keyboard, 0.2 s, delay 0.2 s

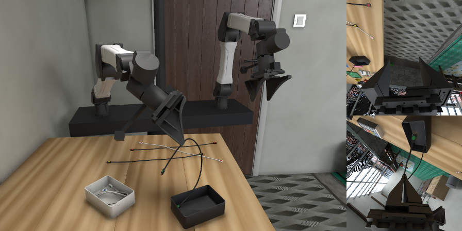R 15 266 538, 77 54 -35, 8 46 88, 1. L 323 247 860, 8 93 -36, 92 7 40, 75. Camera 1249, 0 34 94, 100 0 0

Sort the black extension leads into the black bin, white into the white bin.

R> d7 f8 s2 k1 q2 l2 x1
